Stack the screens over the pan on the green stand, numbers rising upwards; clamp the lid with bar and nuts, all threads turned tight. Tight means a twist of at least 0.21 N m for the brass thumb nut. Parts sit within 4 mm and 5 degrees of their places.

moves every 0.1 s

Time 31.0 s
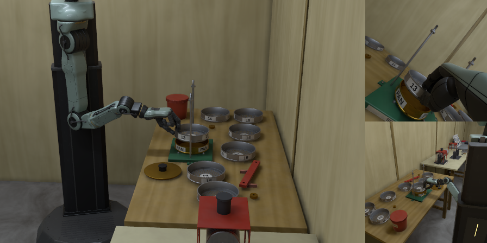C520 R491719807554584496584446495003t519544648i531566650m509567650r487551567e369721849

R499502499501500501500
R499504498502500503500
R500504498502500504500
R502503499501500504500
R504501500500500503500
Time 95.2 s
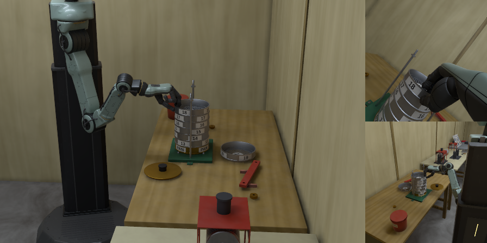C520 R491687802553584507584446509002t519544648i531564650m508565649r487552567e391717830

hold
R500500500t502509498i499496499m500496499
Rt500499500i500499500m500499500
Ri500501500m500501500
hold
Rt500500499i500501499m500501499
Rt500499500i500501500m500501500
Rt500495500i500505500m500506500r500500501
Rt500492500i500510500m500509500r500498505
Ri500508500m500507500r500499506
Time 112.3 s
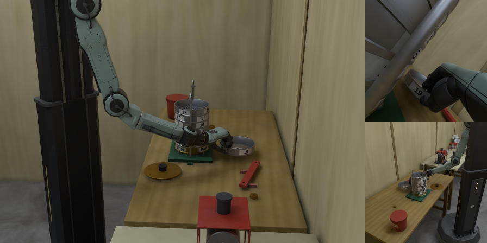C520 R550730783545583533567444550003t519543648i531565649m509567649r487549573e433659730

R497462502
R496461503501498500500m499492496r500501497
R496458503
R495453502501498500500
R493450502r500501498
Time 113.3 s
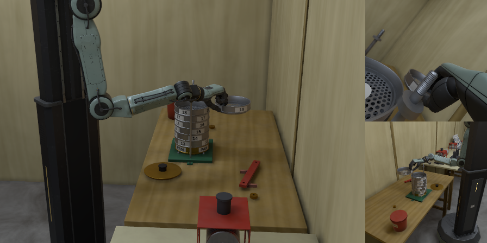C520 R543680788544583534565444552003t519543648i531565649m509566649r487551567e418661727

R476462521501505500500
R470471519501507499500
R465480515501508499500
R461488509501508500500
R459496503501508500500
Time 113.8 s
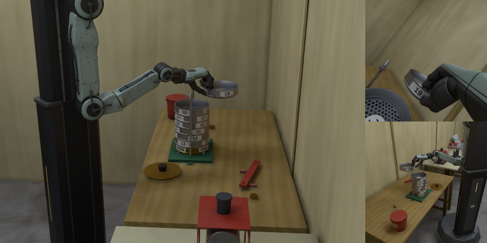C520 R525665796548583528571444542003t519543648i531565649m509566649r487551567e407661724

R456502500501507499500
R452507499500505499500
R452509499500503500500
R457510500
R467510501500499500500
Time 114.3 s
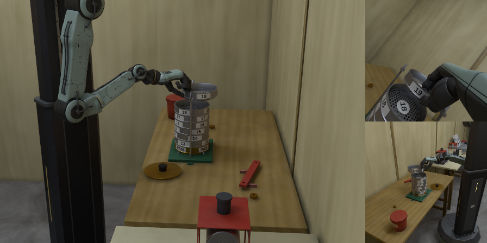C520 R500669796551582524574443536003t519543648i531565649m509566649r487551567e392658707

R478510501
R488508501
R495504501
hold
Ri499493498r500501500
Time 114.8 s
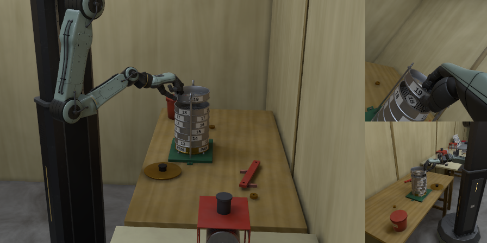C520 R493672796551583525574444536003t519543648i531565649m509566649r487551567e390657701

hold
hold
R500502498498500504500
R500504498496500508500
R501504499497499507500
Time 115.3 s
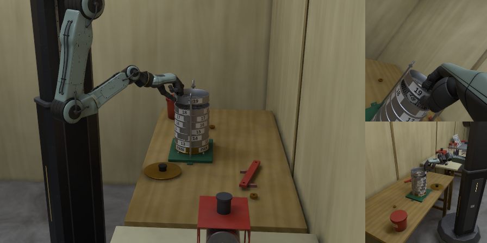C520 R493673795545586522578450538003t519543648i531565650m509566649r487552567e391657704

R502503501497499505500
R503502502498500503500
R505501502
R502505500501500499500
R499508499502500496500
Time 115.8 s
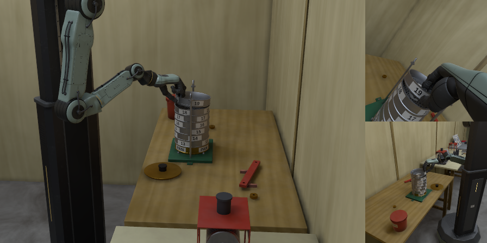C520 R495675796540589520580455540003t519543648i531565650m509566649r487552567e393658707

R497509498503500495500
R497508498503500495500
R498506499502500496500
R498505500501500497500
R498503499
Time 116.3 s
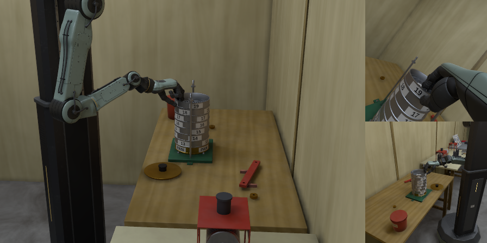C520 R494680796547585523576448538003t519543648i531565650m509566649r487552567e390657702

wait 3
R500501500t501509498i499496499m499496498
Rt500499500i500499500m500499500
Ri500501500m500501500
hold
Rt500499500i500501500m500501500
Ri500501500m500501500
Rt500495500i500505500m500505500r500500501
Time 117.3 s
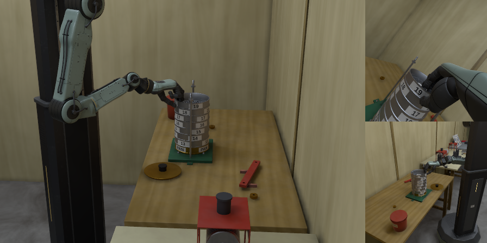C520 R493680795547585524576447538007t519542648i532568650m509568650r487552567e389656702

Rt500492500i499509500m500508500r500498505
Rt501494500m500506500r500499506
Rt501498500i499504500r500499506
Rt500501500r500499506
Rr500498505
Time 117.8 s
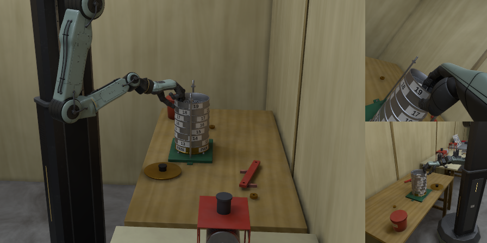C520 R493680795547585523576447538021t520535648i530576650m509575650r487550575e389656702

Rt500501500r500498504
Rr500499503
hold
hold
R500491500t500497500i500504499m500504500
R499483499t500493500i500507499m500508500
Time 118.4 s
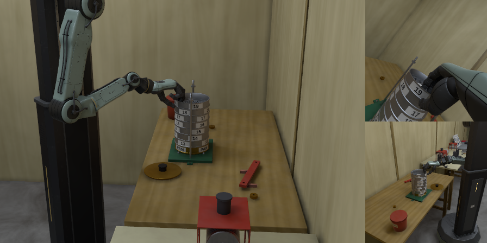C520 R493678795547585524576447538021t519536648i530576650m509576650r487548580e389656702

R492482494500501500500t500490500i500510500m500510500
R485487487500503501500t500489500i500511500m499511500
R483499477499506502500t500491500
R485512469499510502500m500505500
R493523470499512502500
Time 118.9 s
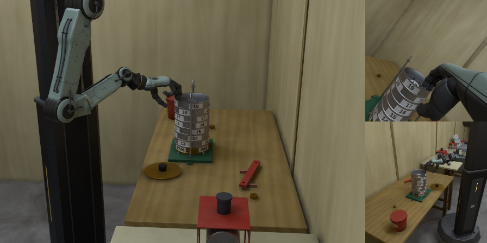C520 R487675786547586519580449531048t519522648i530590649m508590650r487548580e386653693

R500531473499513502500
R505538475499513503500
R507542474499513504500
R506543473498513506500
R504543472498511509500
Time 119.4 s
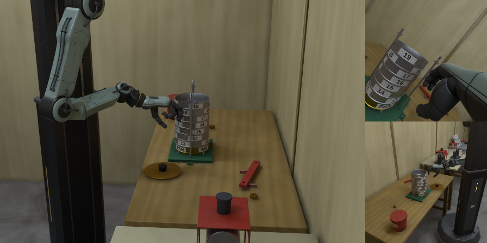C520 R489697770544590506589456511050t519521648i530590649m508591650r487548580e383652692

R501539471499510512500
R497535472499509514500
R492530473499507516500
R487526473499506517500
R484527475500504515500
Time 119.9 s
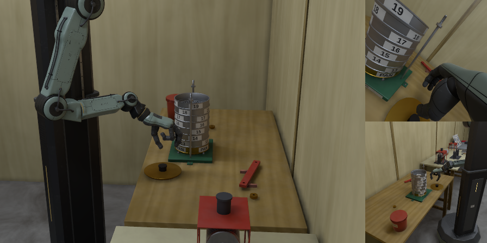C520 R484716754518598499598482497050t519521648i530590649m508591650r487548580e376652700

R485529480501503512500
R491525488500502508500
R497519495
R499510499
R500503500
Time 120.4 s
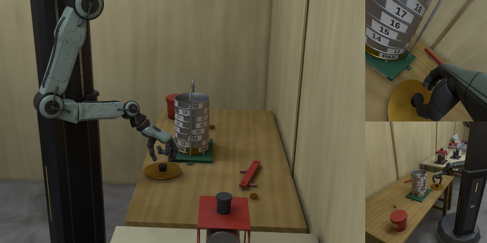C520 R480728748505600499600495494050t519521648i530590649m508591650r487548580e373652705

hold
R500500500
hold
hold
R500508500
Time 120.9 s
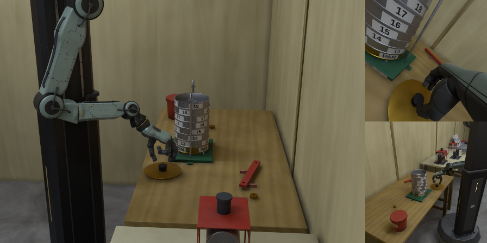C520 R480728748506600499600494494050t519521648i530590649m508591650r487548580e373652705

R500516500
R501518500
R501516500500500501500
R500512499
R499508500
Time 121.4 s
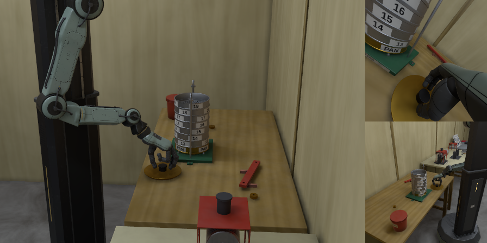C520 R480737748504600499600495494050t519521648i530590649m508591650r487548580e375653706

R500504500
hold
R500500500
hold
Rt500503500m500498500
Rt500506500i500496500m500495500
hold
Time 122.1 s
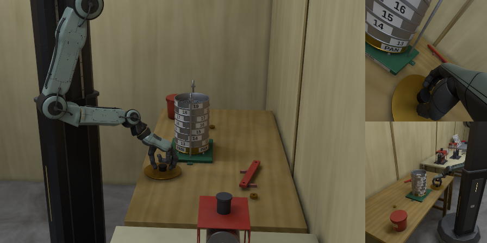C520 R480738748505600499600495494046t519524648i530589649m508589650r487548580e375653706

Rt500504500m500495500
Rt500503500i500497500m500495500
Rt500503500i500497500m500495500
Rt500503500i500497500m500495500
Rt500504500i500497500m500495500
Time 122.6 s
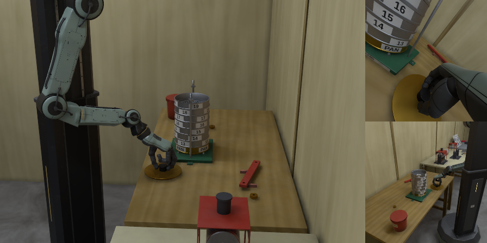C520 R480738748505600499600495494034t519529649i530583649m508581650r487548580e375653706

Rt500499500i500497500m500501500
Ri500497501m500501500
Rt500501500i500501501m500498500
Rt501510498i500499499m500494498r500500499
Rt501516497i500496498m499492498r500500496
hold
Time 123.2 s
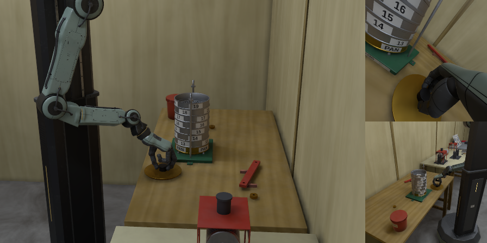C520 R480738748505600499600495494031t520530648i531582649m508580650r487548578e375653706

R500498500i499495499r500500496
R500490501m500492497r500500497
R500480502501501500500i499494499r500500497
R500468504r500500497
R500458508500501500500t501515496m500492497r500501497
